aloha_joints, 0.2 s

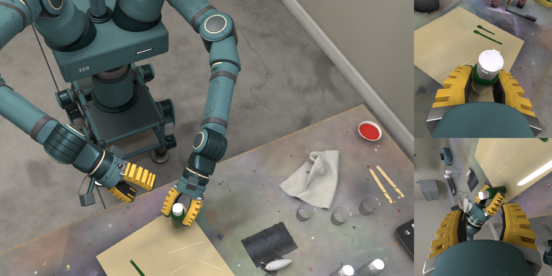R joints 36 58 63 76 -45 35 -132, 751 -139 169, 54 59 -60, -25 -56 -79, 55. L joints 11 80 52 53 -42 27 -39, 807 -66 55, 50 -67 -54, -80 -60 0, 31. Torso joints 95. Camera 1162 -246 1061, -45 29 -84, 45 89 8
[0.199, 1.392, 0.908, 0.928, -0.730, 0.471, -0.672, 0.36, 0.630, 1.015, 1.092, 1.330, -0.779, 0.615, -2.307, 0.63, 0.095]

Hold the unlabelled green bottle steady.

[0.218, 1.459, 1.033, 0.837, -0.696, 0.635, -0.886, 0.04, 0.631, 1.014, 1.093, 1.331, -0.778, 0.615, -2.307, 0.62, 0.095]
